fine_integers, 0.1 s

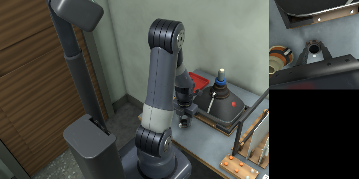R 326 70 31, -1 0 -100, 8 -100 0, 42. Camera -309 -427 960, 45 60 -66, 72 -69 -13
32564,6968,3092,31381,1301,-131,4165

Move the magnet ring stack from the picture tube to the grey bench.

32590,7007,2703,31381,1311,-125,2984
